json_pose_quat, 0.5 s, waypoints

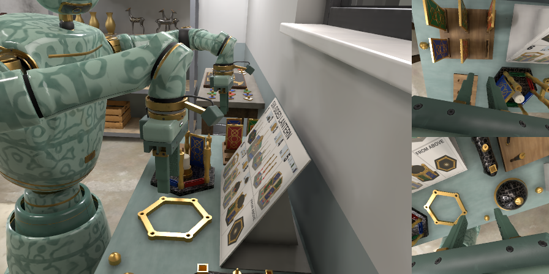R 539 -333 222, 1 0 -100, 3 -100 0, 52. L 551 216 189, 6 -1 -100, -1 -100 1, 25. Base. Camera 709 -823 516, -19 91 -38, 98 22 3
{"right": {"position": [0.539, -0.333, 0.222], "rotation": [0.000, 1.000, 0.017, 0.005], "gripper": 0.052}, "left": {"position": [0.551, 0.216, 0.189], "rotation": [0.003, 0.999, -0.005, 0.031], "gripper": 0.025}, "base": [0.000, 0.000, 0.000]}

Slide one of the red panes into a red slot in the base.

{"left": {"position": [0.587, 0.267, 0.153], "rotation": [-0.004, 0.995, 0.095, 0.001]}}
